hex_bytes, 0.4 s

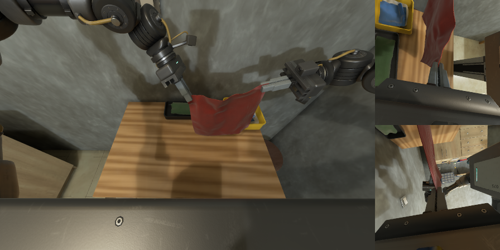R 231 247 311, -97 23 -8, 10 6 -99, 2. L 4 293 318, 51 81 -30, -18 -24 -95, 2. Base. Head 0 55. Camera 603, 0 82 57, 100 0 0

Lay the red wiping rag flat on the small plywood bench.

9B9831543930890A99FFFA6E7868F589264D6E6FFF800800800800800
